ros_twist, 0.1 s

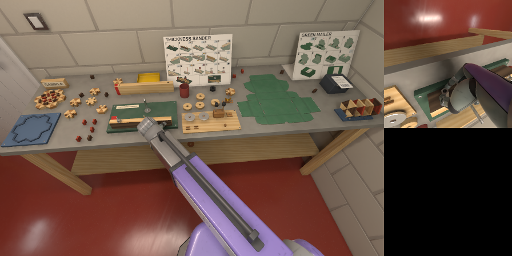R 517 535 43, 90 -12 -43, -28 60 -75, 2, tips 17 31 121, 16 63 122, 7 33 70, -8 28 64, -17 31 57. Base. Camera 25 198 780, 57 20 -80, 33 -94 0

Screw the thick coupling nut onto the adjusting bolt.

twist: {linear: {x: 0.007, y: -0.005, z: 0.005}, angular: {x: 1.51, y: 0.70, z: -0.01}}
gripper: {position: 0.010}
thumb: {thumb_x: 0.000, thumb_y: 0.000, thumb_z: 0.000}
index: {index_x: 0.000, index_y: 0.000, index_z: 0.000}
middle: {middle_x: 0.000, middle_y: 0.010, middle_z: 0.043}
ring: {ring_x: 0.001, ring_y: 0.010, ring_z: 0.033}
little: {little_x: 0.000, little_y: 0.000, little_z: 0.022}
cmd_vel: {linear: {x: 0.000, y: 0.000}, angular: {z: 0.00}}
